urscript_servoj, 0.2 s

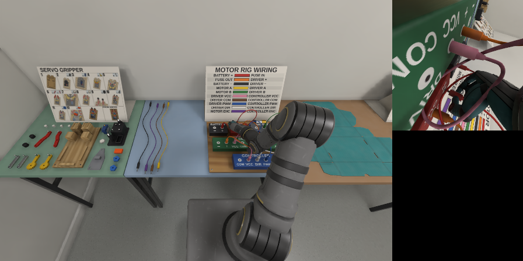R joints 23 39 5 122 -46 -55 -56, 559 -54 70, 83 -29 -47, 37 93 9, 0, tips 14 29 90, 16 47 92, 5 38 53. Torso joints 557. Base. Head 0 52. Camera 15 158 702, 62 0 -79, 0 -100 0
servoj([0.3999, 0.6735, 0.0838, 2.1290, -0.7961, -0.9542, -0.9738])
rq_move(255)
set_thumb([0.014, 0.029, 0.090])
set_index([0.016, 0.047, 0.092])
set_middle([0.005, 0.038, 0.053])
set_torso([0.557])
set_base([0.000, 0.000, 0.0000])
set_head([-0.0007, 0.9068])

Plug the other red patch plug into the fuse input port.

servoj([0.4025, 0.6643, 0.0848, 2.1108, -0.8573, -0.8975, -0.9023])
set_thumb([0.018, 0.047, 0.080])
set_index([0.020, 0.030, 0.079])
set_base([0.000, 0.000, 0.0001])
